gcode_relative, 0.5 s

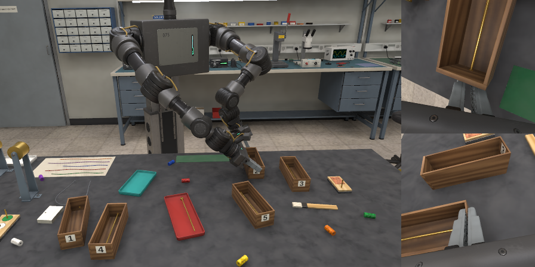R 691 59 49, 38 68 -62, 88 -48 0, 3. L 509 149 22, 32 30 -90, -43 -80 -42, 10. Base. Camera 1514 -667 635, -81 46 -37, 50 87 -2

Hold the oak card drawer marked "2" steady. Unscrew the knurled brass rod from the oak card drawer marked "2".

T1 G91 G1 X0.0 Y0.0 Z0.0 A0.0 B0.0 C0.0 S0.0
T2 G91 G1 X3.2 Y4.8 Z0.4 A-43.2 B20.3 C-7.8 S0.0
